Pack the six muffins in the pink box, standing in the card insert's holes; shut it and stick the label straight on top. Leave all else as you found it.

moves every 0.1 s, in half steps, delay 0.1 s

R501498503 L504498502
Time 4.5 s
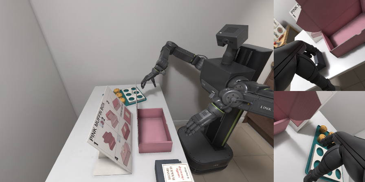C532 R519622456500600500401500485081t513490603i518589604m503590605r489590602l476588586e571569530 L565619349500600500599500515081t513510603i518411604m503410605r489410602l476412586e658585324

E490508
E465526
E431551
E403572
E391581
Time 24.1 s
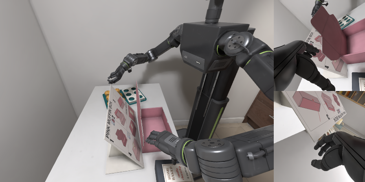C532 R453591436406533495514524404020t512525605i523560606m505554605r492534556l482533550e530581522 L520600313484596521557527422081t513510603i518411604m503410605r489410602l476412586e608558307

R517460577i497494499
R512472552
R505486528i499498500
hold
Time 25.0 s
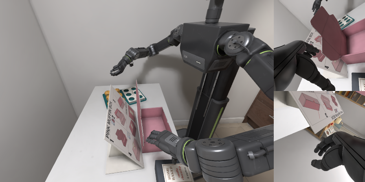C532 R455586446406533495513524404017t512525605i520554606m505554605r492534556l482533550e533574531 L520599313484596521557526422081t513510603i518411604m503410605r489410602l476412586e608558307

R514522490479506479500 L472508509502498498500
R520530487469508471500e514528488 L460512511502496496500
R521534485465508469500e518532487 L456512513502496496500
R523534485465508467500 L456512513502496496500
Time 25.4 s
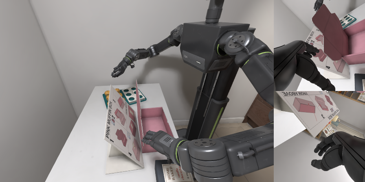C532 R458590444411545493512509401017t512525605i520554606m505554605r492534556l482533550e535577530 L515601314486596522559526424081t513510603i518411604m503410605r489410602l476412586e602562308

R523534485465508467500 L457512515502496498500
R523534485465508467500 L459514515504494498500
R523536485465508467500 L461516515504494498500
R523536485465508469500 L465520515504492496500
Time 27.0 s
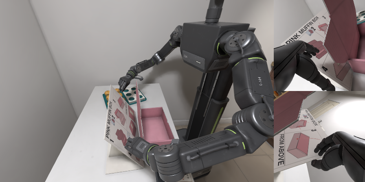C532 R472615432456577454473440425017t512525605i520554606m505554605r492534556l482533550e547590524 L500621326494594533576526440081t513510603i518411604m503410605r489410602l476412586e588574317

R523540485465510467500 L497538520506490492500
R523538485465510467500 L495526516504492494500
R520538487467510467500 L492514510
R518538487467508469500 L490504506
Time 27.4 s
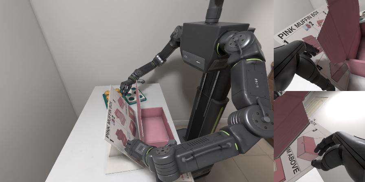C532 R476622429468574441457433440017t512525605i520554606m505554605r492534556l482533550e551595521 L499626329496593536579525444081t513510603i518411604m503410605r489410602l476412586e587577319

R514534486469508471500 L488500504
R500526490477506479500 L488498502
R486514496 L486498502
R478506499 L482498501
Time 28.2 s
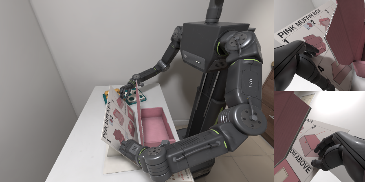C532 R473627427476569431445432451017t512525605i520554606m505554605r492534556l482533550e555602511 L492627329496593536579525444081t513510603i518411604m503410605r490410602l477412586e579577322

R488498504 L468498503
R490500504 L470498503
R490500504 L468498501
R490500502 L470500501
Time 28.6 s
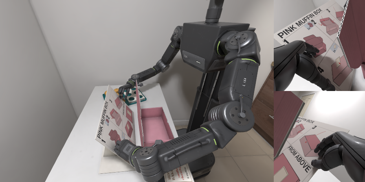C532 R471627427476569431445432451017t512525605i520554606m505554606r492534556l482533550e554602510 L487627329496593536579525445081t513510603i518411604m503410605r490410602l476412586e572576325

R488498502 L468498503
R488498502 L468498503
R490498502 L470498503
R494498502 Lr499499500
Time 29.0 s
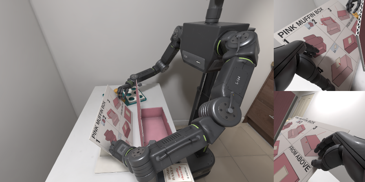C532 R469627427476569431445432451017t512525605i520554606m505554606r492534556l482533550e552602509 L481627329496593536579525445081t513510603i518411604m503410605r490410602l476412586e564573329

R500498502 L492496502
R512494508 L512492496
R526490513 L526488491
R535484517e519490535 L537484485
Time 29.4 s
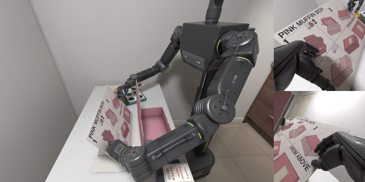C532 R470626428476569431445432451017t512525605i520554606m505554606r492534556l482533550e553602511 L481626328496593536579525445081t513510603i518411604m503410605r489410602l476412586e565573328

R537484519e519488537 L539484485
R528488513e513490526 L528488489
R516494509e506496512
hold
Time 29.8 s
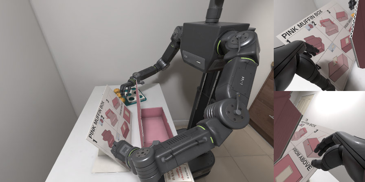C532 R475624431476569431445432451017t512525605i520554606m505554606r492534556l482533550e556600516 L486624326496593535579525444081t513510603i518411604m503410605r489410602l476412586e571574325

L504498502
hold
hold
hold
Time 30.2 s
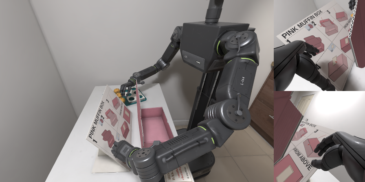C532 R475624431476569431445432451017t512525605i520554606m505554606r492534556l482533550e556600516 L486624326496593536579525445081t513510603i518411604m503410605r489410602l476412586e571574324

hold
R505502516500502496500t500498500i500502500m500502500 L519468477e517482479
R509504532502504490500t500495500i500505500m500505500 L538440455
R514504547504504486500 L562420444498502504500
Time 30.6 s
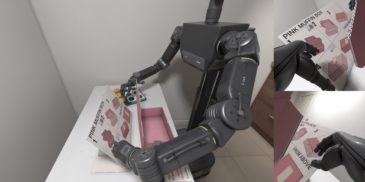C532 R475625433477569432444433451021t512523605i520556606m505556606r492534556l482533550e556599518 L488620323496593535579525445081t513510603i518411604m503410605r489410602l476412586e574572322

R518504551505504484500 L582420451496506506500
R518504553505504484500 L599430467490510512500
R514506553505504484500 L613442484486516514500
R514506553505504484500 L622450496483518517500
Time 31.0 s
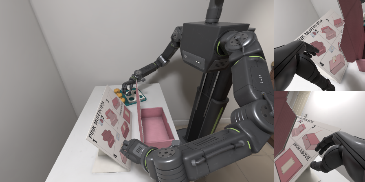C532 R478626441481573434437440451027t512520605i520559606m505559606r492534556l482533550e557594526 L502609316492595531576526440081t513510603i518411604m503410605r489410602l476412586e591568312

R514506551503504484500 L628454502483522517500e635436459
R516506553503506484500 L630456504483522517500
R516506549504506486500 L624458508483522517500
R511504536504504490500 L590470509488516512500
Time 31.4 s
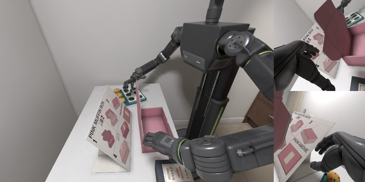C532 R480627449486576436430447452027t512520605i520559606m505559606r492534556l482533550e559589533 L523602316485596522566526429081t513510603i518411604m503410605r489410602l476412586e613555306

L550482508
hold
hold
hold
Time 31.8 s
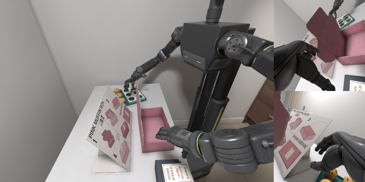C532 R481627452488577437428449452027t512520605i520559606m505559606r492534556l482533550e559587534 L528600317483597520562526426081t513510603i518411604m503410605r489410602l476412586e618548305

hold
hold
hold
R502498502
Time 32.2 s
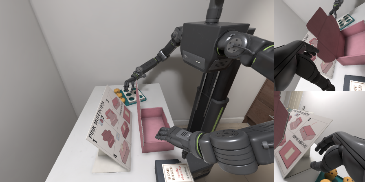C532 R481627452487577437429449452027t512520605i520559606m505559606r492534556l482533550e559587535 L528600317483597520562526426081t513510603i518411604m503410605r489410602l476412586e618548305

L502500502
hold
L504498502
hold
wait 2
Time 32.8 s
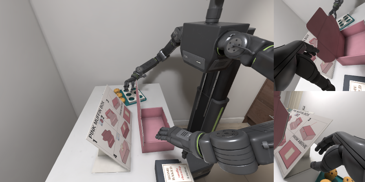C532 R481627452487577437429449452027t512520605i520559606m505559606r492534556l482533550e559587535 L529600317483597520562526426081t513510603i518411604m503410605r489410602l476412586e619548305

R502498502
R496494508500498498500
R487488522500496494500e506512490
R479488543502494488500e515526476
R477496577507498476500e527540465
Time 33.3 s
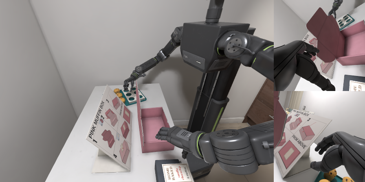C532 R479626454491577437428451450027t512520605i520559606m505559606r492534556l482533550e559588534 L529600317483597520562526426081t513510603i518411604m503410605r489410602l476412586e619548305

R482512613515504462500e533544461
R497532646520514449500e537546459
R519548663522524439500e539542459
R537554657520530437500e539536463
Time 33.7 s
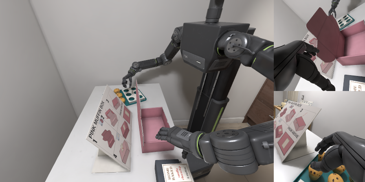C532 R478629475507583444417474451027t512520605i520559606m505559606r492534556l482533550e565595527 L529600317483597520562526426081t513510603i518411604m503410605r489410602l476412586e619548305

R544548628516528447500e531526471
R535534583511520462500e519516481
R521516543
hold
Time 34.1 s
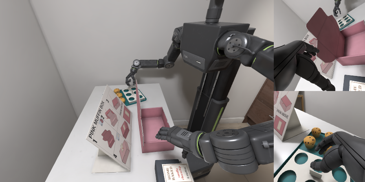C532 R484636492521583448408499462027t512520605i520559606m505559606r492534556l482533550e570599523 L529599317483597520562526426081t513510603i518411604m503410605r489410602l476412586e619548305

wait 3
R502500500
hold
R500502498
hold
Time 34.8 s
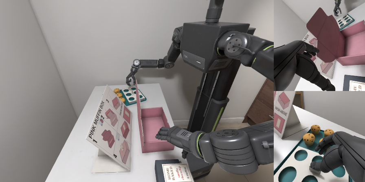C532 R484636492521583449408500462027t512520605i520559606m505559606r492534556l482533550e570599523 L529600317483597520562526426081t513510603i518411604m503410605r489410602l476412586e619548305

hold
hold
R502528502t500502500i500498500m500498500
R502554502
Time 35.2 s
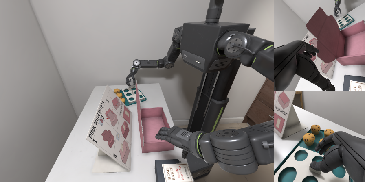C532 R484637492521583449408500462026t512520605i520558606m505559606r492534556l482533550e570599523 L529600317483597520562526426081t513510603i518411604m503410605r489410602l476412586e619548305

R502568502498500500500
R502562502
R502552502
R502546502
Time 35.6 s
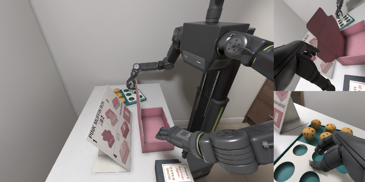C532 R484647492521582448408500462023t512522605i520557606m505557606r492534556l482533550e568601520 L529600317483597520562526426081t513510603i518411604m503410605r489410602l476412586e619548305

R502544500
R502542500
R502530500
hold
